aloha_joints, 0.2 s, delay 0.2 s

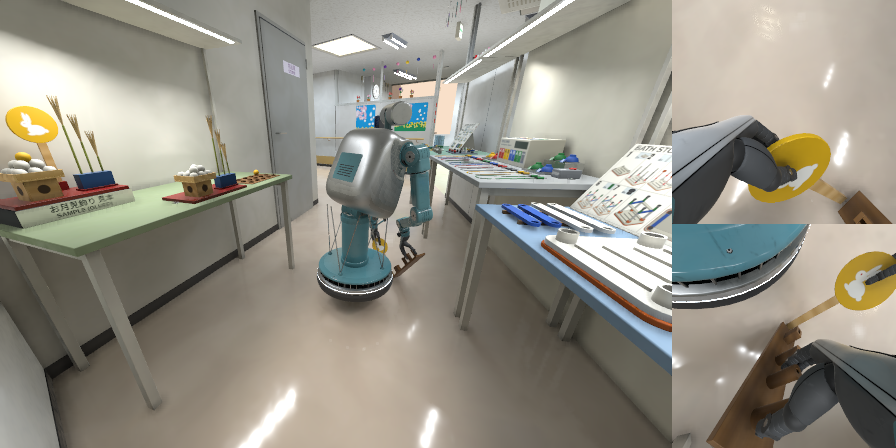R joints 31 13 -66 75 -5 -69 -23, 360 -142 258, 14 -73 -67, 12 69 -72, 75, tips 14 2 125, 21 93 126, 3 91 126. L joints 17 12 -23 67 12 -46 100, 382 170 208, -1 -66 -75, -16 -74 65, 3, tips 13 -38 124, 20 -56 125, 3 -56 125. Torso joints 17. Base. Camera -843 -1023 1036, 53 77 -37, 82 -57 -1
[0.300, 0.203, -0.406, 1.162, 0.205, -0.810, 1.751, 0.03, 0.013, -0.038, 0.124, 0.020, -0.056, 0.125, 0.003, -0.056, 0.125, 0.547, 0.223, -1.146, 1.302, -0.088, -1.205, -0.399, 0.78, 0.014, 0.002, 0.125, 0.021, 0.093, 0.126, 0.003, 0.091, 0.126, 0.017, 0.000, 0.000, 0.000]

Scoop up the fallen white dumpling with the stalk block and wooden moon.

[0.300, 0.203, -0.406, 1.162, 0.206, -0.810, 1.751, 0.00, 0.017, -0.067, 0.110, 0.020, -0.037, 0.116, 0.004, -0.045, 0.120, 0.546, 0.225, -1.146, 1.307, -0.088, -1.205, -0.399, 0.62, 0.016, 0.030, 0.124, 0.019, 0.080, 0.127, 0.005, 0.075, 0.124, 0.017, 0.000, 0.000, 0.000]
